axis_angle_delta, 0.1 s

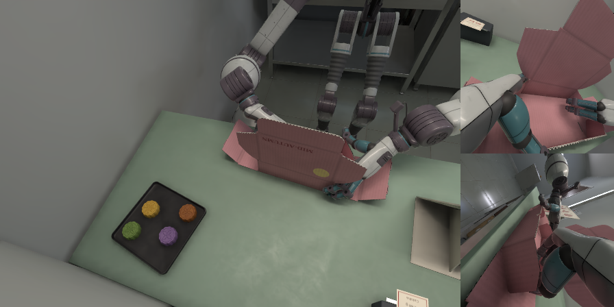R 789 -249 913, 59 9 -81, 9 98 17, 44, tips 22 21 153, 30 86 155, 6 85 154. L 774 -62 929, -20 -81 -56, -97 9 22, 119, tips 21 44 130, 31 -160 130, 6 -160 131. Base. Camera 1261 -119 1654, -49 -29 -82, -32 94 -14

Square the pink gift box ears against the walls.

right position: 0.0 0.0 0.0; gripper: 3.6; thumb: 0.0 0.8 0.1; index: 0.0 0.0 0.0; middle: 0.0 0.0 0.0
left position: -0.1 -0.1 -0.4; rotation: 0.28 -0.89 -0.35 0.5; thumb: -0.3 -0.3 0.2; index: -0.1 0.2 0.2; middle: 0.0 0.2 0.1
base: 0.0 0.0 0.0
